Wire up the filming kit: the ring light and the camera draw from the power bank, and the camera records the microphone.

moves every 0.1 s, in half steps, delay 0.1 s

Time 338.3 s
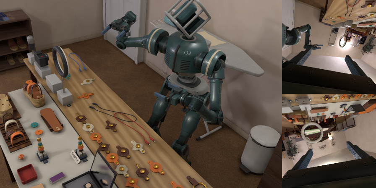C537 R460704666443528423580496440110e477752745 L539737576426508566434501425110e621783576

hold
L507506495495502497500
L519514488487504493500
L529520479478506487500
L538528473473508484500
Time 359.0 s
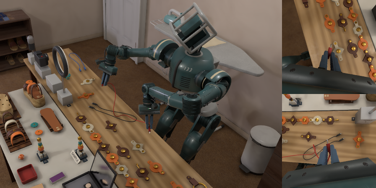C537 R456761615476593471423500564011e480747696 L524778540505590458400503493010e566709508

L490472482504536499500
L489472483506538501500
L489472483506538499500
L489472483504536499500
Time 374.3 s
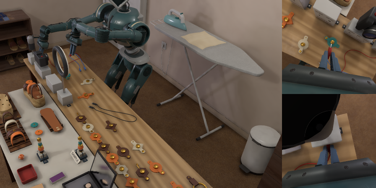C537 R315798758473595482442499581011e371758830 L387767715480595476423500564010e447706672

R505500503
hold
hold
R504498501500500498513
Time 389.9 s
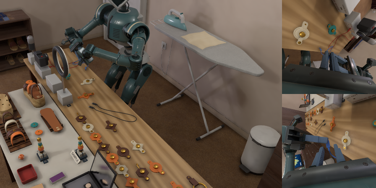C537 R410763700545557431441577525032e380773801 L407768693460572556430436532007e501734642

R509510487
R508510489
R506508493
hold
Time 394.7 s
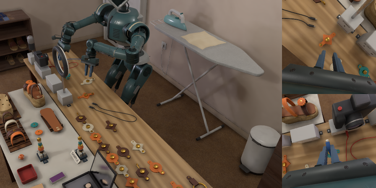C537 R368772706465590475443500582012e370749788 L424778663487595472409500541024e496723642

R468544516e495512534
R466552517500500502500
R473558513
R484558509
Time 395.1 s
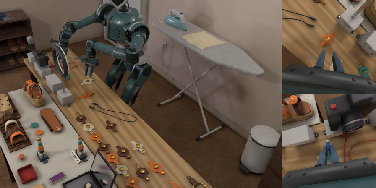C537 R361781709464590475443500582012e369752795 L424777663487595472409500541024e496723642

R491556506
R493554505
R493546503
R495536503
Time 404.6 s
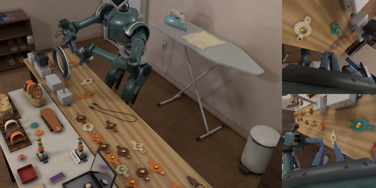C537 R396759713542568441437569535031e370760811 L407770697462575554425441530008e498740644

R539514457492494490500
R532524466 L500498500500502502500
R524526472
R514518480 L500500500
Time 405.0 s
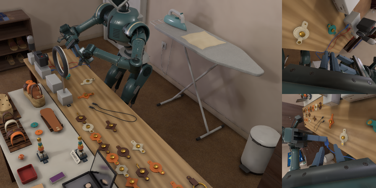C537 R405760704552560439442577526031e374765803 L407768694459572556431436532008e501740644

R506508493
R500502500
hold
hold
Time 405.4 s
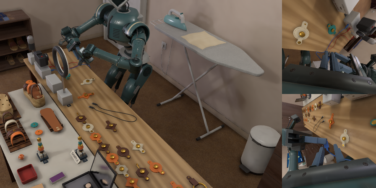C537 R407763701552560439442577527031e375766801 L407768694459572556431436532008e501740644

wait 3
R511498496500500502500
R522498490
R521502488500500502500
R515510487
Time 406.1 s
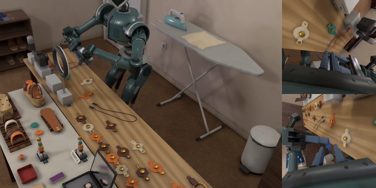C537 R410762700551560439441576526031e375766800 L407768694459572556431436532008e501740644

R513512488
R511512488
R506508493
hold
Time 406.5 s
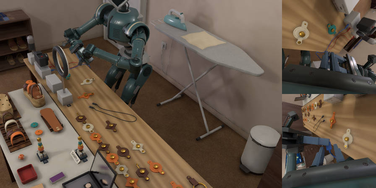C537 R413765698551560439441576526031e376767798 L407768694459572556431436532008e501740644

hold
R500500500
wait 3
R500500500500500500469
hold
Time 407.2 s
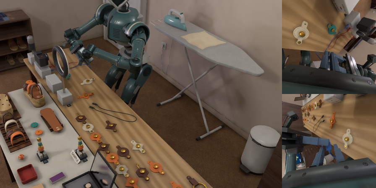C537 R413765697551560439441576526030e376768797 L407768694459572556431436532008e501740644

hold
hold
hold
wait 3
L500500500500500500516
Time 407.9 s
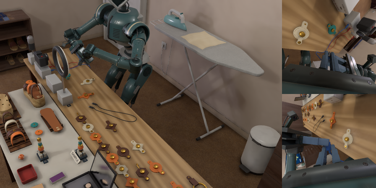C537 R413765697551560439441576526016e376768797 L407768694459572556431436532008e501740644

hold
hold
hold
R497500504504502503500 L504492491
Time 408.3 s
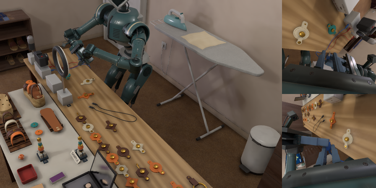C537 R413765697551560439441576526016e376768797 L407768694459572556431436532024e501740644

R492498509507504507500 L509478475
R480498510510510512500 L514470460496498497500
R465498503516514520500 L520470451491498496500
R455500499521516525500 L520486453483496492500
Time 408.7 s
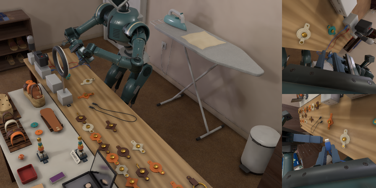C537 R410765699545566439438572532016e375765798 L409764689459573555430437532024e503738643

R454500497521518525500 L518508463475492491500
R451500498519520524500 L516522471470492488500
R451502500519518524500 L516526473468492487500
R451506500521518525500 L514526472468490487500e496482497
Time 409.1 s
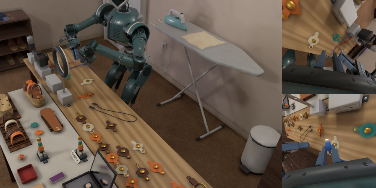C537 R400765698523581446432553551016e371756793 L413764680463584540424448539024e505734642

R453508501522518523500 L516524473470490488500e492480498
R453510501521520525500e495462474 L516522473468492487500
R451512500521520525500e497462475 L516522473468492487500
R453512501521518525500 L516522471470492488500
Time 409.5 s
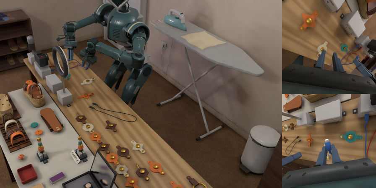C537 R389767698500591459433530568016e370748787 L417769674470594516417466544024e503731642

R453514501521518525500 L518524473470492488500
R457512501518516522500 L516522473468490487500
R465510503515514517500 L516520473468490487500
R477508501510508512500 L515518475472492488500
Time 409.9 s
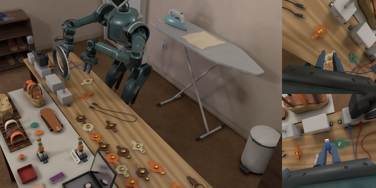C537 R379770698478594475440507579016e370742781 L421774667479597491412485545024e500729642

R492504500505504505500 L515514479477494491500
L509508487485496495500
L503502495493498496500
hold
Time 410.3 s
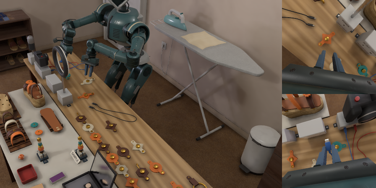C537 R376771698472594481443500582016e371740779 L424777663486595473409499542024e497729642

hold
R500500500
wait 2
R503512484
R505526466500500502500
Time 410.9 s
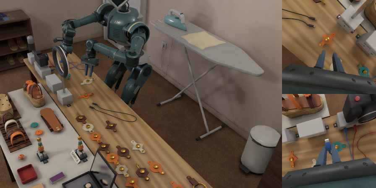C537 R376771698472594480443500582016e371740779 L424777663487595472409500541024e496729642

R507540455
R510548451500498502500
R508554461
R505558475
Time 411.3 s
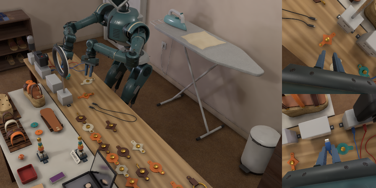C537 R378779689471594480443500582016e376743772 L424777663487595472409500541024e496729642

R503560484
R500560488
R502550490e509516496
R502538492
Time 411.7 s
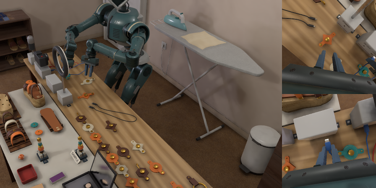C537 R379792684471594480442500582016e379749769 L424777663487595472409500541024e496729642

R501520496
hold
hold
hold
hold
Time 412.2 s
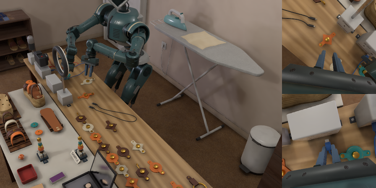C537 R379798683472594480442500582016e380750769 L424777663487595472409500541024e496729642

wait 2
R491502504
R482502507500500502500
R483502505
R485502501500502502500
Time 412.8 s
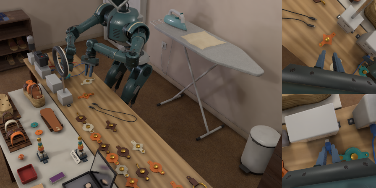C537 R377798684471593480442500582016e380750770 L424777663487595472409500541024e496729642

R488500498
R491500494
R493500494
R493500494
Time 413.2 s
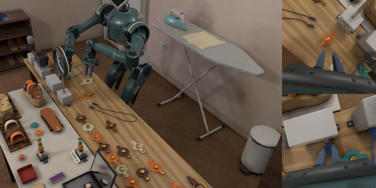C537 R374798683470593480443499582016e380750770 L424777663487595472409500541024e496729642

R489498494498500502500
R486498491
hold
R489498494497500504500
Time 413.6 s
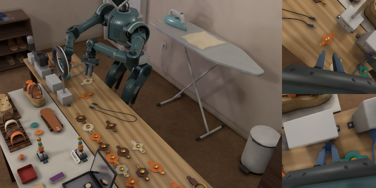C537 R374798683471594480443500582016e380750769 L424777663487595472409500541024e496729642

L498502500
hold
hold
R486498491
R480498488497500505500
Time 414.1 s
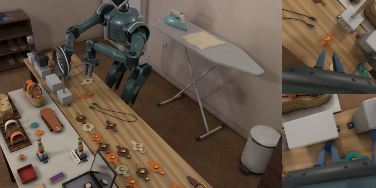C537 R373798683471593480443500582016e380750769 L424777663487595472409500541024e496729642

R477500483494500507500
R473500482
hold
R479500485
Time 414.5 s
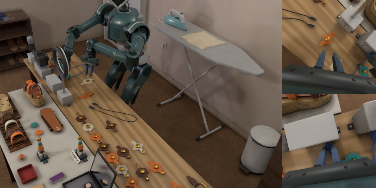C537 R372798682470593480443499582016e381749768 L424777663487595472409500541024e496729642

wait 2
R491500494495500503500
R502500500498500502500
R504500503498500500500
hold
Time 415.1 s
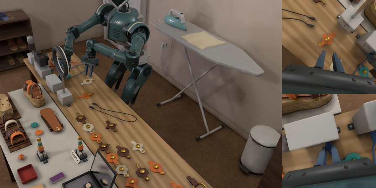C537 R372798682470593480443499582016e380750768 L423778663488595472409500541024e496729642

R504500501
hold
R504500501500500500513 L500500500500500500504
hold
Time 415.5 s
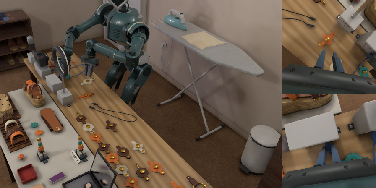C537 R372798682470593479443500582016e380750769 L423778663488595472409500541024e496729642

hold
hold
R502498502 L500500500502500500500
R511482508 L502504502508496502500
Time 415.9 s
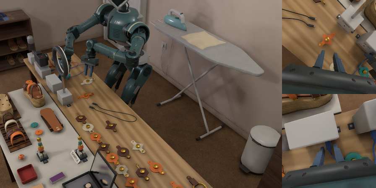C537 R373798682470593479443500582029e380750769 L424778663487595472409500541028e496729642

R517464516 L501508504516490503500
R515456538500500498500e474484527 L499510506524484505500
R510458561 L498510508529480508500
R500466580503500496500 L498508510529480508500
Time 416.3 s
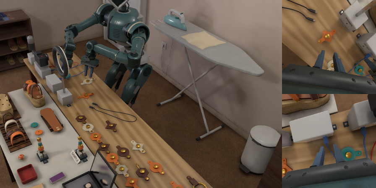C537 R376791689471593479443500582029e377748773 L423779664486598485406492532028e498731642

R492474588 L496506509529480506500
R487480591503502496500 L494508507531478506500
R487480593503502495500 L495508505531478508500
R487480591503500495500 L495506505529478508500
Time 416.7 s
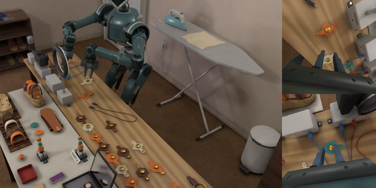C537 R374785708472594480443501582029e369748788 L423781666482598505403481513028e503733642

R487480591e481488582 L495506505529480506500
R487480593505500497500e485486585 L493508505531480506500
R488480589505500497500e489486582 L493508503529478506500
R489484575503500496500 L495510503529478506500
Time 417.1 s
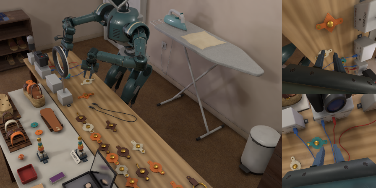C537 R371780728474595482443500582029e365746807 L421783667474594523403476492028e509735643

R490486557 L493508503529478506500
R496492532 L494508501529478506500
L494510501529478506500
L492510498529478506500
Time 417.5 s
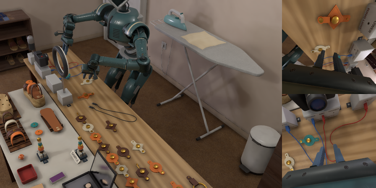C537 R369778739475595483442500582029e364744819 L420785667465585538408476470028e513738643

R500500500500500498500 L492510500529478506500
L492508500529478506500
L492508498529478506500
L490508498529478506500
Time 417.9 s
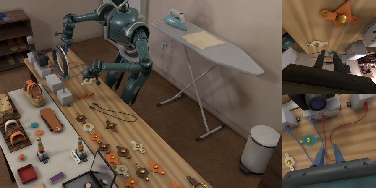C537 R369778739476596483442500582029e364744819 L418786667453573549416481449028e518740644

L490506500529478506500
L488504500529478506500
L488504498529478506500
L488502498529478506500
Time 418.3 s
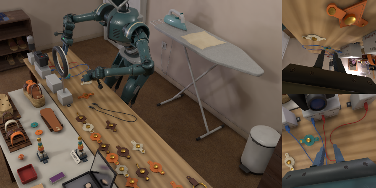C537 R369778739476596483443500582029e364744819 L416788667441559555427491432028e521743646

L486500499529478508500
L484498499529478508500
L484496499529478506500
L484496499529478506500
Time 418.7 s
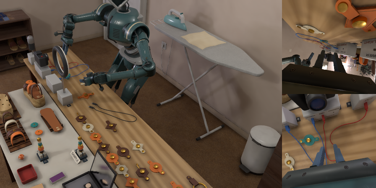C537 R369778738476596483443500582029e364744819 L412788666429543556440504420028e523747647

L482494498529476506500e507510506
L482494498530476504500
L484492497528478504500
L482492496528478504500
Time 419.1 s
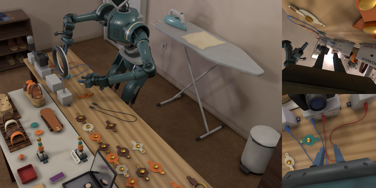C537 R369778738476596483442500582029e364744819 L409787666418528550455521413028e525750649

L482490496528476502500
L482492496529476500500
L485494495529476500500
L487494495529476500500
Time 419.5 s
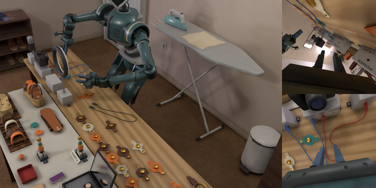C537 R369778738476596483442500582029e364744819 L405785665409518539471540413028e526754651

L487494493527474497500
L487496493527474495500
L491498494527476495500
L494498491528476493500
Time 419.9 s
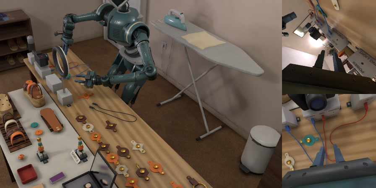C537 R369778738476596483443500582029e364744819 L402784664404513523488558420028e527758653

L494500489526476491500
L496500491526476491500
L500502492526476491500
L502502488526476491500
